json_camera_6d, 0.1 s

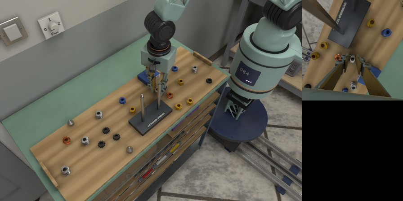R 29 -54 1066, 0 60 80, -89 -36 27, 28. Camera 858, 0 -60 -80
{"arm": {"position": [0.029, -0.054, 1.066], "rotation": [-0.453, 0.713, -0.535, -0.891, -0.363, 0.271], "gripper": 0.028}}

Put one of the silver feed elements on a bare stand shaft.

{"arm": {"position": [0.029, -0.058, 1.060], "rotation": [-0.461, 0.710, -0.532, -0.887, -0.370, 0.275], "gripper": 0.021}}
